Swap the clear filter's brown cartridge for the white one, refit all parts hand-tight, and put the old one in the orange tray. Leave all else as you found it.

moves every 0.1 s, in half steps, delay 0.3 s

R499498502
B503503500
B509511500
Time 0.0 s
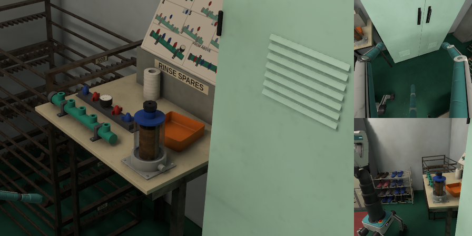C530 R448669430575559530505541409175t500404700i583548700m417548700e340696425

B519522500
B528534500
B535542500
B539547501
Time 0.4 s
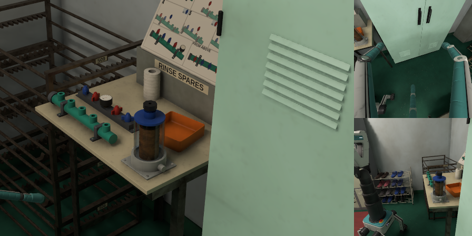C530 R449669432575558531505542409175t500404700i583548700m417548700e341696426

B541548501
B540547501
B537542500
B531535500
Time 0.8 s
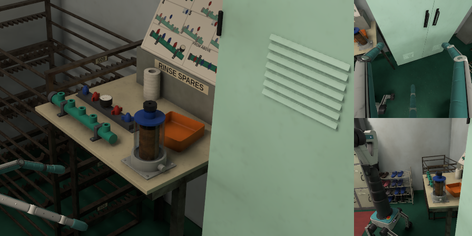C530 R456668459575559530505541409175t500404700i583548700m417548700e349696453

B522525500
B512515501
hold
hold
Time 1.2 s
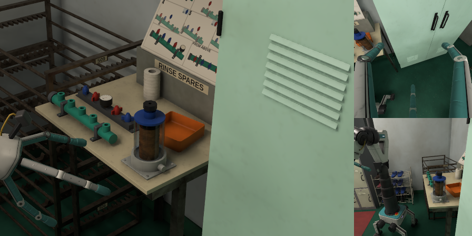C530 R462668477575559530505541409175t500404700i583548700m417548700e354696469

hold
hold
hold
hold
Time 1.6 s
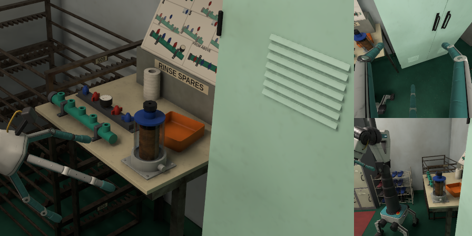C530 R463669479575559530505541409175t500404700i583548700m417548700e356696473

hold
hold
hold
hold
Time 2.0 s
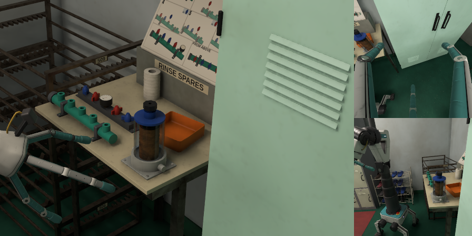C530 R463669479575559530505541409175t500404700i583548700m417548700e356696473

R502500519501500503500t500502500i498499500m502499500
R505500536502500505500t500508500i493496500m507496500
R510502553501500507500t500512500i490494500m510494500
R512502563502500510500t500511500i490495500m510495500
R517506587502502514500t500511500i491495500m509495500
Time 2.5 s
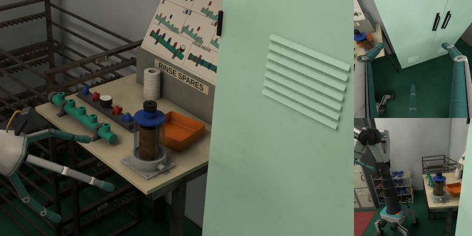C530 R463669479575559530505541409175t500404700i583548700m417548700e355696473

R521506611504502520500t500511500i491495500m509495500
R524506633502504523500t500511500i491494500m509494500
R526506638503504526500t500511500i491494500m509494500e591442428
R525504640503506528500t500511500i491494500m509494500e615424419
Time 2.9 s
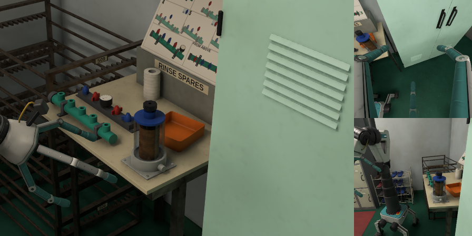C530 R465670489572563531502543410149t500419700i570541700m430541700e359695471

R523504639502506529500t500511500i490495500m510495500
R522500634502508529500t500511500i490495500m510495500
R519498624500510529500t500511500i490495500m510495500
R515496609499510526500t500511500i490494500m510494500
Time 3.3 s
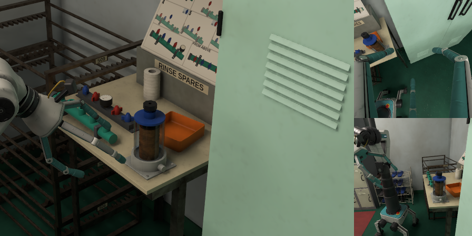C530 R470672512563572530493544410120t500435700i558533700m442533700e374686460

R512496596498510523500t500512500i490494500m510494500e639380490
R510496582499508522500t500512500i490494500m510494500e617402508
R508494572498508519500t500512500i490494500m510494500e602410519
R506496562498508519500t500505500i491495500m509495500e587442532
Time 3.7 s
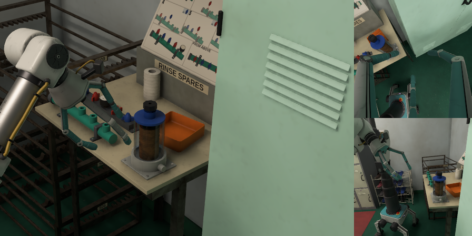C530 R473673535550583526479540411087t500451700i543525700m456525700e410660450

R507494556497508516500t500504500i495497500m505497500e579476548
R506494558497510516500t500505499i495497499m505497499e579516572
R508492568495512520500t500516497i484491496m516491496e591526598
R509490579491514524500t500500499i499500500m501500500e601516615
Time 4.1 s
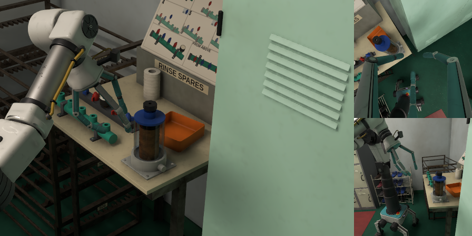C530 R475673545542588522471536411062t500464700i533519700m467519700e424648453

R512488583490516526500t500495501i504502501m496502501e597492618
R510486582487518527500e587460602
R509484579486522526500e578428587
R511484580482526529500e574406587
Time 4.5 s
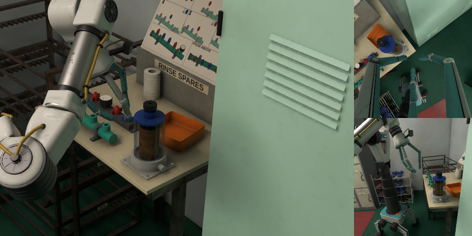C530 R476673555533593517461530413038t500474698i521513698m479513698e441652469

R518484585479532530500e568394596
R523486588477540531500e560394608
R534492589478548527500e548408611
R544504586485554522500e533428595
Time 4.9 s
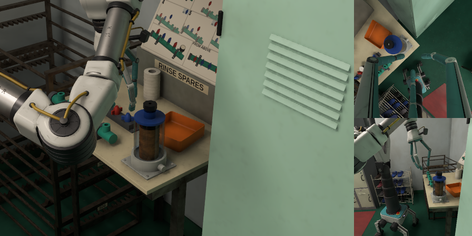C530 R478671569518598506446515417055t500466700i529517699m471517699e457642488

R553518576499552511500e518450561
R554530560512544499500e506466520
R545528541517530492500e500486496
R532522526517520492500e497500483
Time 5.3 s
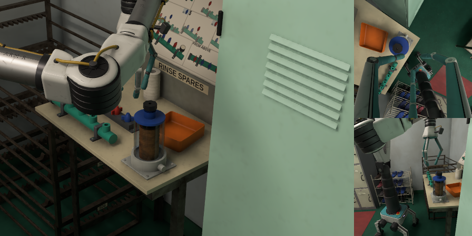C530 R482670583499600491426493434055t500466700i529517699m471517699e467626507

R517512517
R505508509
hold
R496498503501500498500
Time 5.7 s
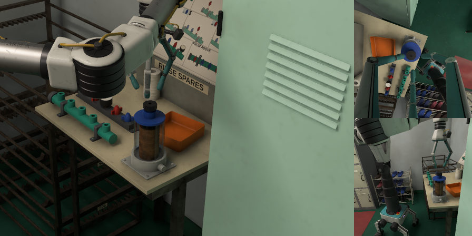C530 R491675592499600497413498451055t500466700i529517699m471517699e468621510

R497496501
hold
hold
hold
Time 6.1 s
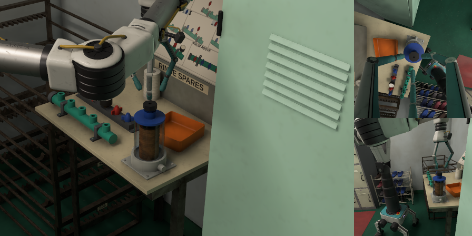C530 R492676593500600500412500452055t500466700i529517699m471517699e467622510

hold
R495496502
hold
R494496504
R495496502
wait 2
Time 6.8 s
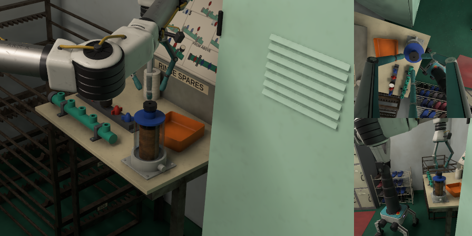C530 R492676593500600500412500452055t500466700i529517699m471517699e467622510

hold
R499504497500546500500
R498510495500592500500
R499520493500626500500
R499526493500634500500
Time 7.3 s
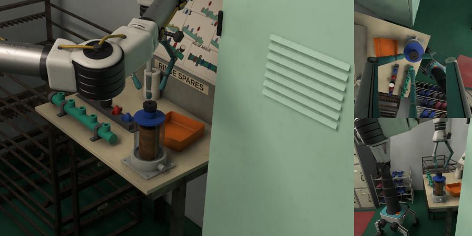C530 R492676593500600500412500452055t500466700i529517699m471517699e467622510

R498532495500636500500
R496536498500638500500
R497536501500638500500
R497534501500638500500
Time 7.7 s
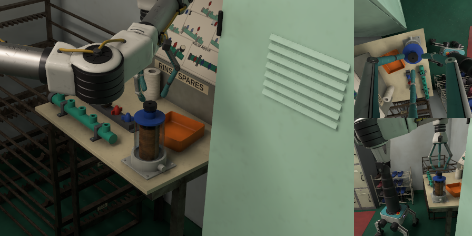C530 R492679592500600500401500512055t500466700i529517699m471517699e467624508

R497524501500638500500
R496516500500634500500
R497508501500608500500
R497502501500574500500t500503500i498499500m502499500
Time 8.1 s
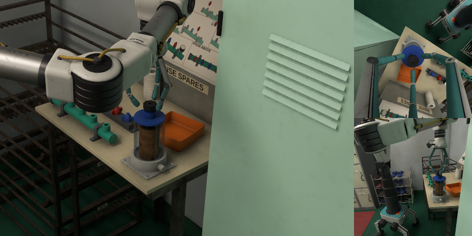C530 R492686592500600500440500580055t500466700i529517699m471517699e467628508

R497498501500542500500t500505499i494497499m506497499
R497498501500524500500t500520495i475486493m525486493
Rt500503499i496498499m504498499
Rt500496502i506503502m494503502
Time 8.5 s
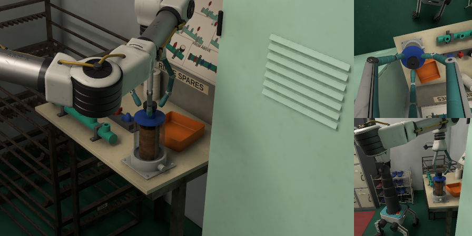C530 R492688591500600500503500600054t500467700i529517699m471517699e466631508

Rt500492503i508505503m492504503
Rt500496501m495503501
Rt500499500i501501500m499501500
Rt500504500i496498500m504498500
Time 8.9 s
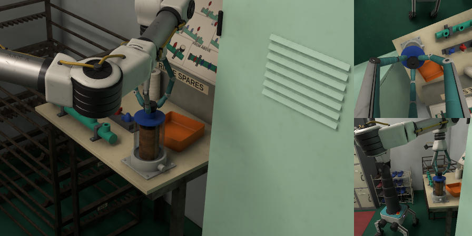C530 R492688591500600500514500599039t500473698i522512698m478513698e466631508

R496496503498498499500t500505500i494497499
R496494503498496499500t500505500m505497500
R496494503498494499500t500506500i495497500m505497500
R497496501500494500500t500505500i496498500m505497500
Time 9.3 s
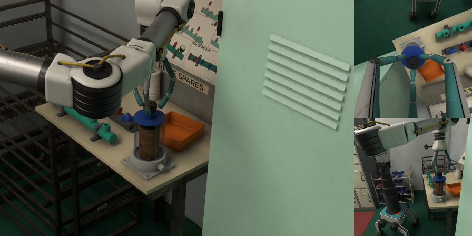C530 R492688591500600500514500599044t500472700i525514700m475514700e466631508

R497496501500490500500t500501500i496498500m505497500
R497498501500484500500t500506498i494496498m507496498
R497498501500472500500t500516495i481488493m520489492
R497498501500456500500t500526491i470482487m531483486
